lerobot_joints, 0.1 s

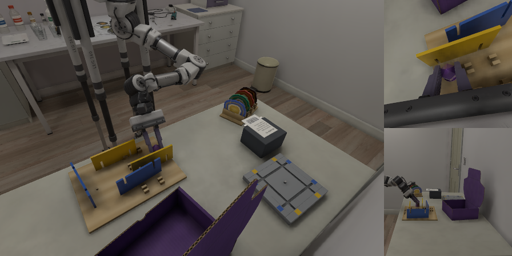R joints -36 65 91 122 152 85 -65, 745 -227 51, 67 -18 -72, -27 -96 -1, 26. Torso joints 621. Base. Camera 1187 -496 587, -53 53 -66, 69 73 3
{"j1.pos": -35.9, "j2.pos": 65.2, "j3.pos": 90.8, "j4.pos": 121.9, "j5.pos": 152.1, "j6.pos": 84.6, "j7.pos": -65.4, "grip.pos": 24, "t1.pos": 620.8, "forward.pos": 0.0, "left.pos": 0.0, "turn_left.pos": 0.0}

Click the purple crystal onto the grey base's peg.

{"j1.pos": -34.2, "j2.pos": 68.0, "j3.pos": 85.4, "j4.pos": 123.1, "j5.pos": 147.4, "j6.pos": 89.0, "j7.pos": -65.4, "grip.pos": 0, "t1.pos": 620.9, "forward.pos": 0.0, "left.pos": 0.0, "turn_left.pos": 0.0}
